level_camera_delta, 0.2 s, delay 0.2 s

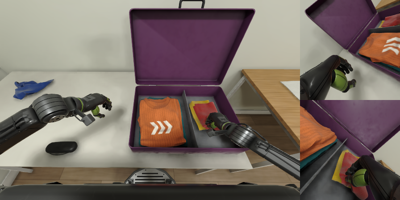R 333 593 289, 2 99 17, 0 -17 99, 0, tips 14 37 126, 21 51 126, 1 52 127, -13 48 122, -27 49 109. L -207 447 280, 5 100 8, -42 10 -90, 26, tips 15 -26 124, 21 -67 125, 4 -67 125, -12 -68 122, -27 -70 109. Base. Head 0 52. Camera 675, 0 79 62, 100 0 0

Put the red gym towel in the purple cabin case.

R493487497501500500500t506544476i498476488m505486492r500498500l500501500 L500500500t500500500i500500500m500500500l500500500 B500500500 E499500
